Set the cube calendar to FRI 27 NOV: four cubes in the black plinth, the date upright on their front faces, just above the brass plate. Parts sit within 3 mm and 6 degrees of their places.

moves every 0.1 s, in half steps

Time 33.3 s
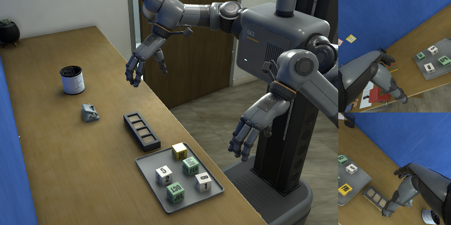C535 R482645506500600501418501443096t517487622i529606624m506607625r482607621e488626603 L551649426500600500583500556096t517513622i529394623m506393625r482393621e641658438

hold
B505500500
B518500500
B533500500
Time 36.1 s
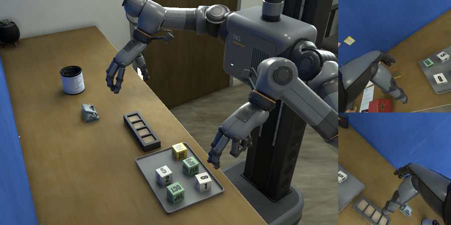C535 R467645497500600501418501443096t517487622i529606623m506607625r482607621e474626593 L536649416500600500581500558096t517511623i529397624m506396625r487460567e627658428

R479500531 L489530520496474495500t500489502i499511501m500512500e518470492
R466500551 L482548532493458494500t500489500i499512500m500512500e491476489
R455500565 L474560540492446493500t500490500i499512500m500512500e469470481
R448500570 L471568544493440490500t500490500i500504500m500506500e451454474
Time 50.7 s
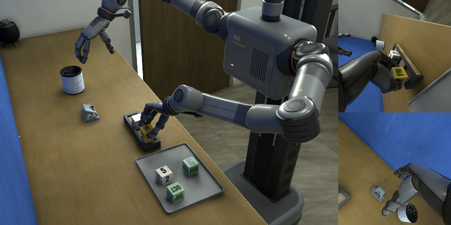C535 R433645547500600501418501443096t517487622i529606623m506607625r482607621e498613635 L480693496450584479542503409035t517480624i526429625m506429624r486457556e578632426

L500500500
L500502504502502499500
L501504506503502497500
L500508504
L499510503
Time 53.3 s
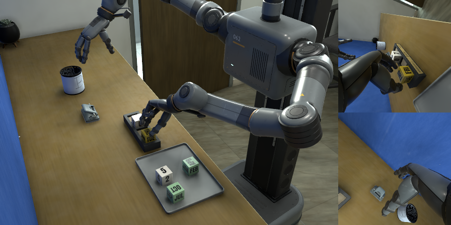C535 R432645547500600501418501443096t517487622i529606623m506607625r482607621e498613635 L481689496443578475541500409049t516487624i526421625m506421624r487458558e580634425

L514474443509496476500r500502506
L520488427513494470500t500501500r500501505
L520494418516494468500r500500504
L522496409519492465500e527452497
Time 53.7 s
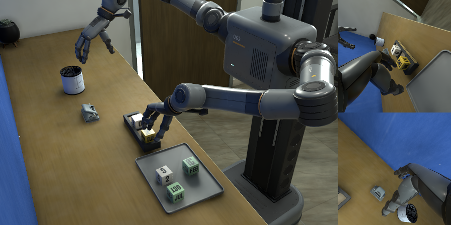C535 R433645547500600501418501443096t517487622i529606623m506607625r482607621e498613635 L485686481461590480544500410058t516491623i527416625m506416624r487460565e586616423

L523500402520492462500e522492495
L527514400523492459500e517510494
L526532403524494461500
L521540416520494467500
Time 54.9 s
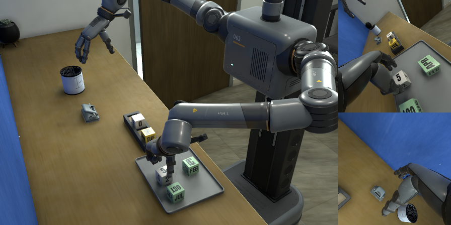C535 R433645547500600501418501443096t517487622i529606623m506607625r482607621e498612635 L493696452500600500552500414057t516490624i527417625m506417624r487460566e588622422

L500528500t500495500m500505500
L499532498t500496500i500505500m500505500
L499528498500498500500t500496500i500505500m500505500
L500516500t500496500i500505500m500505500e494500501
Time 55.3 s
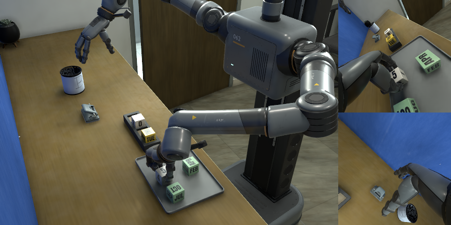C535 R432645547500600501418501443096t517487622i529606623m506607625r482607621e498612635 L493702452500600500552500415044t516484624i526423625m506424624r487460566e587625422

L501508502t500496500i499506500m500505500
Lt500496500i499506500m500505500
Lt501500500i499506500m500505500
Lt501496499i500502499m500501499
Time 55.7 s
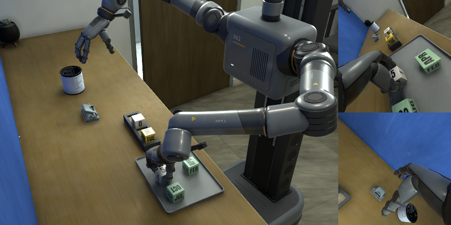C535 R433645547500600501418501443096t517487622i529606623m506607625r482607621e498612635 L493703452500600500553500415037t517483624i526429625m506429625r487460566e586625423

Lt501486497i500505498m500504498r500500498
Lt501476495i499508498m500508497r500500497
L501496502t501476495i499511498m500510497
L497486512501492502500t502477495i499512498m500511497r500500497
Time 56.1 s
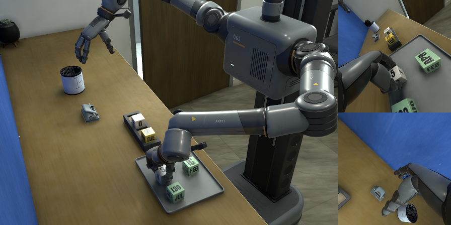C535 R432645547500600501418501443096t517487622i529606623m506607625r482607621e498612635 L493703452500600500553500415035t516480623i526429625m506428624r487460564e587625422

L490470526499480503500i499513497m500512497r500500497
L484444547496464502500
L475424566495450504500m500512496r500500497
L474432573497448503500
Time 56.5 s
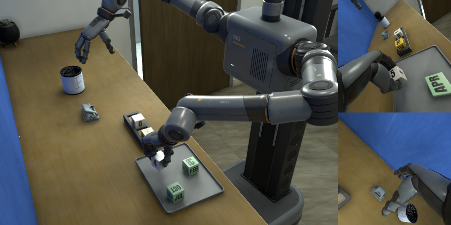C535 R433645547501600501418501443096t517487622i529606623m506607625r482607621e498612635 L490692461499600497572499431034t516480623i526429625m506429625r487460561e588615423

L478452572499450503500
L477470570497450503500r500499498e476482511
L476484572497446503500e465532505
L472494579497440503500e447556509
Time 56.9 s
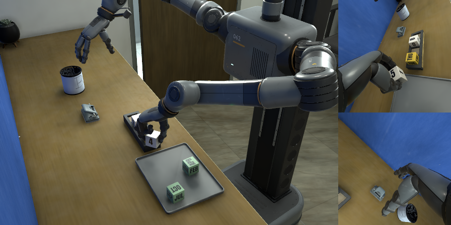C535 R433645547500600501418501443096t517487622i529606623m506607625r482607621e498612635 L485684477499600494593499463034t516480623i526429625m506429624r487459558e583611425

L467498583497436503500r500499499e424544526
L465498588497434503500
L466498590495434502500
L469500587494436501500
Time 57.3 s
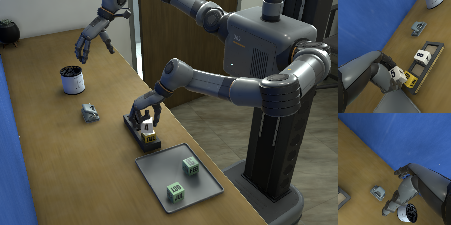C535 R432645547500600501418501443096t517487622i529606623m506607625r482607621e498612635 L478684496500600491600501510034t516480623i526429625m506429624r487458557e563618435

L476504572496446500500
L482512557497458499500
L488526532497474499500e459512549
L495540513499488498500e480514524
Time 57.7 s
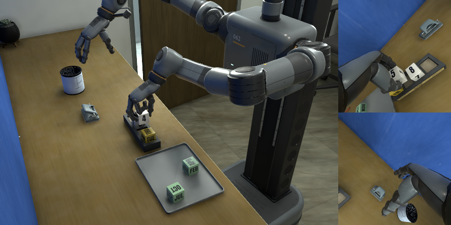C535 R432645547500600501418501443096t517487622i529606623m506607625r482607621e498612635 L474687508504599489592501540034t516480623i526429625m506429624r487458557e549621450

L499538503
L502528499
L502514499
hold
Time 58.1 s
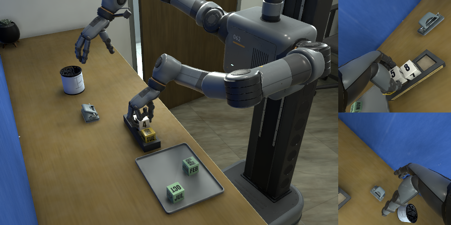C535 R432645547500600501418501443096t517487622i529606623m506607625r482607621e498613635 L474693508505599489591500542034t516480623i526429625m506429624r487458557e548624451

hold
hold
L502502499499500503500
L503504497
L502508495498498501500
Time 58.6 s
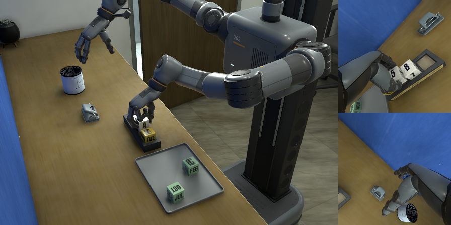C535 R432645547500600501418501443096t517487622i529606623m506607625r482607621e498613635 L474694508503599488591502542034t516480623i526429625m506429624r487458557e548625451

L502508495
L501510497
L500510500
L499508503
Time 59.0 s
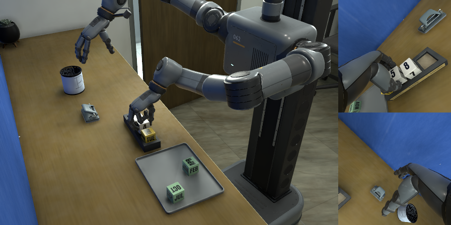C535 R432645547500600501418501443096t517487622i529606623m506607625r482607621e498613635 L474696507503599488591502542034t516480623i526429625m506429624r487458557e548626451

L499504503
L499504503
L500506500505500502500
L501508497511500506500t504477494r500499499
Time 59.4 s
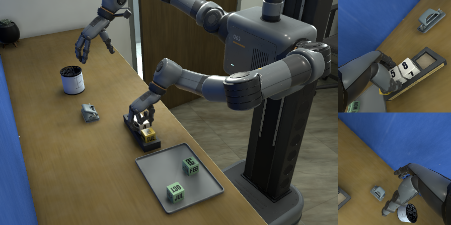C535 R433645547500600501418501443096t517487622i529606623m506607625r482607621e498613635 L474697508503599489590502543034t516480623i526430625m506429624r487458557e548627451

L502508495515500509500
L504510494514500507500
L502508495511500504500
hold
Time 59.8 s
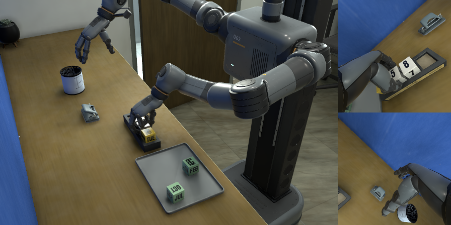C535 R433645547500600501418501443096t517487622i529606623m506607625r482607621e498613635 L475698507499600499590502543034t517480623i526430625m506429624r486457556e552629446

hold
hold
L500500500t501488498i500506499m500506498
L500498500t500501500i500501500m500501500
L500494500i500499500m500499500
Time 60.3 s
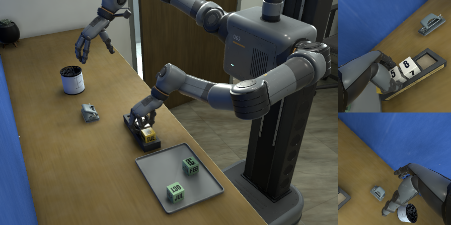C535 R432645547500600501418501443096t517487622i529606623m506607625r482607621e498613635 L475698507499600500590501543037t517482623i526429625m506429624r486457556e552629446

L500492500t500501500i500498500m500498500
L500486500t500501500i500497500m500497500e498486501
L501478497502500499500t500502500i500497500m500497500
L507462486501492497500t500508500i501491500m500491500r500502504
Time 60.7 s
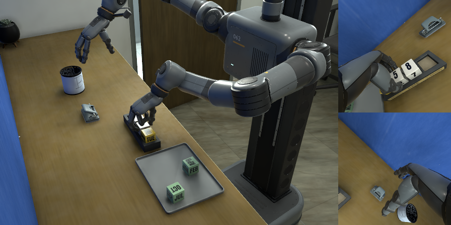C535 R432645547500600501418501443096t517487622i529606623m506607625r482607621e498612635 L475695506499600500590501544042t517484623i526425625m506425624r486457556e552627445

L513452470498480496500t500508500i501490500m500490500r500503506
L522464442496462495500t500505500r500502507
L531484418493448494500t500502500r500501506e516484482
Re500500500 L537496402492438493500r500500504e517490484
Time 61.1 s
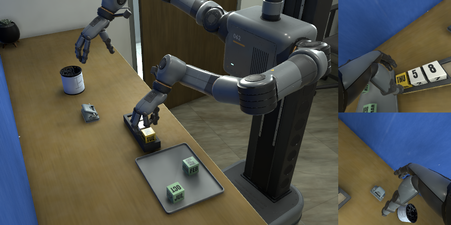C535 R433645547501600501418501443096t517487622i529606623m506607625r482607621e498612635 L480688492502600497572500569058t517491623i527416625m506416624r487460564e555623442

L540500394493432490500r500500503e520496480
L541502391495430489500e519500483
Re500500500 L541500391494430487500e517486484
L542502393496432486500e514462492
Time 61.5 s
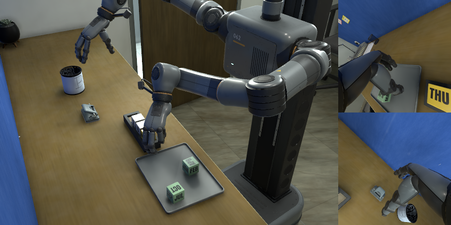C535 R433645547501600501418501443096t517487622i529606623m506607625r482607621e498612635 L489688469512599497529499596058t517491623i527416625m506416624r487460566e559622438

L539502392497432488500e512446497
L538500390499432487500e510438502
L541504391501432487500e511460500
L538514395501434488500e510494493
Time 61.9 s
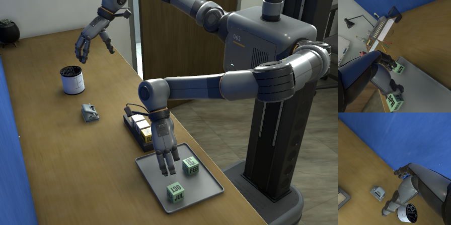C535 R433645547500600501418501443096t517487622i529606623m506607625r482607621e498612635 L497689445520598505478500598058t517491623i527416625m506416624r487460566e562611437

L536526405502440490500e503502497
L527528429503456492500e498502501
L515520456502472495500
L507510481
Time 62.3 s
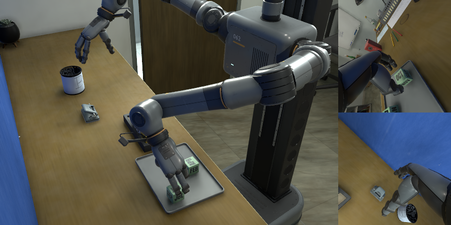C535 R432645547500600501418501443096t517487622i529606623m506607625r482607621e498612635 L502694432522597513450500587058t517491623i527416625m506416624r487460566e563612436

hold
L502500499498500501500
hold
hold
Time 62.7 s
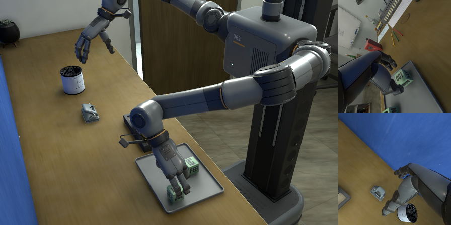C535 R433645547500600501418501443096t517487622i529606623m506607625r482607621e498612635 L502694432522597513450500587058t517491623i527416625m506416624r487460566e563613436

L504510498t500496500i500502500m500503500
L507520497t500494500i500504500m500505500
L505530498i500504500m500505500
L503532497t500495500i500505500m500505500
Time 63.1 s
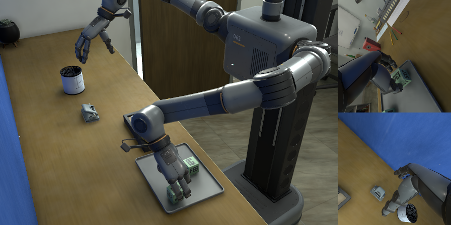C535 R433645547500600501418501443096t517487622i529606623m506607625r482607621e498612635 L503699431522597513450500587049t517486623i527420625m506421625r487460566e563615436

L502528499502500499500t500496500i500505500m500505500
L500518500t500496500i500505500m500505500
Lt500497500i499505500m500505500
L500502500t500496500i499506500m500505500
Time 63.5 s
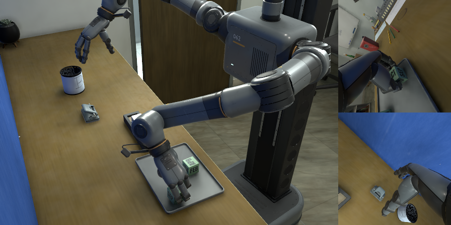C535 R432645547500600501418501443096t517487622i529606623m506607625r482607621e498612635 L503702431523597513450500587039t517482623i526426625m506427625r487460566e562617436

Lt500496500i499506500m500505500
Lt500501500i500503500m500499500
Lt501492499i500504499m500503499r500500499
Lt501482497i499508498m500507498r500500497
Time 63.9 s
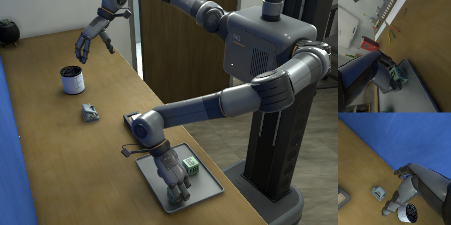C535 R433645547500600501418501443096t517487622i529606623m506607625r482607621e498612635 L503702431522597513450500587037t517482624i526429625m506428625r487460566e562617436

L499498503t502475494i499511497m500511496
L496486515498506501500r500500497
L487470534498516501500t503476494i499513497m500513496r500500497
L473444563499530503500
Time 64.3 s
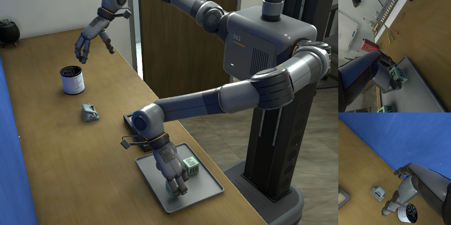C535 R433645547500600501418501443096t517487622i529606623m506607625r482607621e498612635 L501698436523597511458500591034t517480623i526429625m506429624r487460562e562615437

L462424590499544503500r500500497e485452524
L456430606499550503500e477456532
L455450613499552503500m500512496r500500497e471468537
L455474613500554504500e466478542
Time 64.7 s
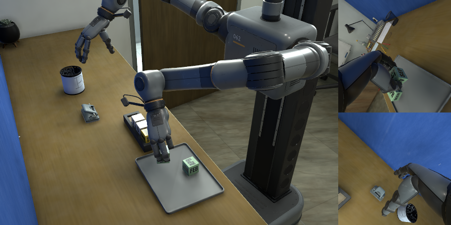C535 R433645547500600501418501443096t517487622i529606623m506607625r482607621e498612635 L492685459523597501495500600034t517480624i526429625m506429624r487460559e557607443

L455490613500556504500
L455498615500556504500r500499499
L453500614502554504500
L455500613502554504500
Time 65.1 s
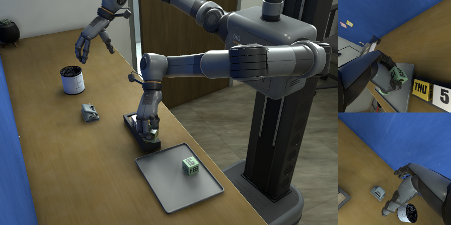C535 R432645547500600501418501443096t517487622i529606623m506607625r482607621e498612635 L482684484519598492536500593034t517480624i526429625m506429624r487459558e549606454

L455500613502554505500r500499499e469500552
L455500613504554505500e471500553
L455500613504556505500e475502551
L455500613504556505500e477508550
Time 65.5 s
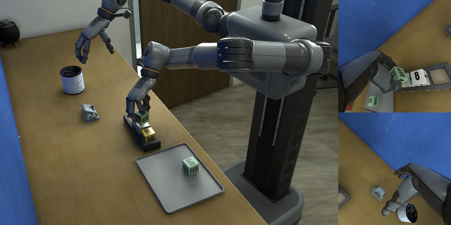C535 R433645547500600501418501443096t517487622i529606623m506607625r482607621e498612635 L472685509513598487571500570034t517480624i526429625m506429624r487458557e542607465

L456500610504554505500e478512549
L462502594504546505500e482514543
L469508573503536503500e487514534
L481524541503522503500e490516522
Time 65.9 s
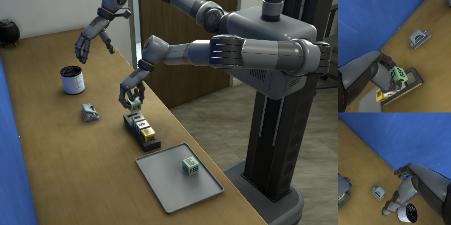C535 R432645547500600501418501443096t517487622i529606623m506607625r482607621e498613635 L465686528507599486589500545034t517480624i526429625m506429624r487458557e538609476

L490538518503510501500
L496538502
L499530498
L499516498
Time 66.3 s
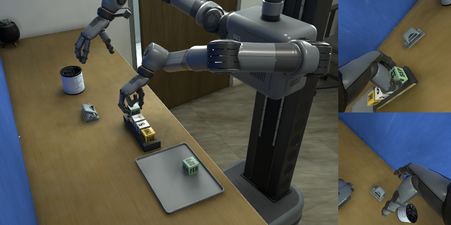C535 R432645547500600501418501443096t517487622i529606623m506607625r482607621e498612635 L464694529507599486590499543034t517480624i526429625m506429624r487458557e537614477

hold
hold
hold
L501500497
L501504493
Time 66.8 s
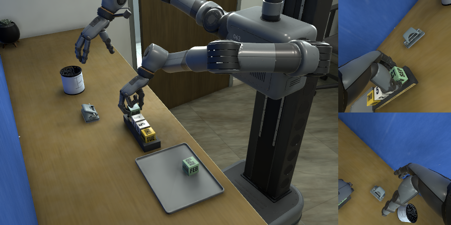C535 R432645547500600501418501443096t517487622i529606623m506607625r482607621e498612635 L464694529507599487590500543034t517480624i526429625m506429624r487458557e537614477

L501508493
L500508496
L501508497
L501508497
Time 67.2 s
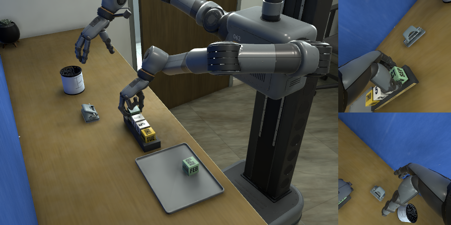C535 R432645547500600501418501443096t517487622i529606623m506607625r482607621e498612635 L464696528507599487590500543034t517480624i526429625m506429624r487458557e537615477

L501506497498500501500
L503504497
L502504499497500499500
L501508502491500495500
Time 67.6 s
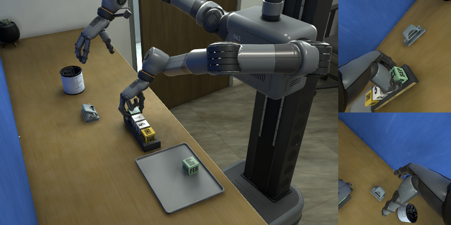C535 R433645547500600501418501443096t517487622i529606623m506607625r482607621e498612635 L464697527507599485590500543034t517480624i526429625m506429624r487458557e537615477

L498512505486500493500
L496512506486500493500
L498508505489500494500e495514527
L501504502494500496500e498514510
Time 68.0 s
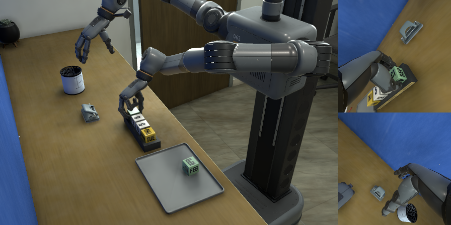C535 R433645547500600501418501443096t517487622i529606623m506607625r482607621e498612635 L464698528512596475590500543034t517480623i526429625m506429624r487458557e536618484

Le498506505
hold
hold
Lt501484497i499509498m500508498e500506496
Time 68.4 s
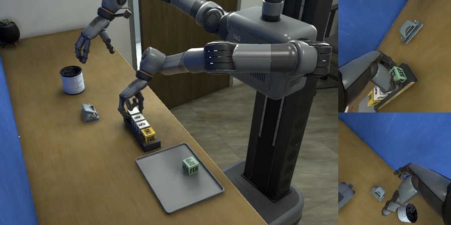C535 R433645547500600501418501443096t517487622i529606623m506607625r482607621e498613635 L464698528512596475590500543034t517480623i526429625m506429624r487458557e536618484

L500500500t500496500i500502500m500502500e499514494
L500496500t500501500i500499500m500499500
L502494499t500501500i500499500m500499500
L502488499t500501500i500498500m500498500
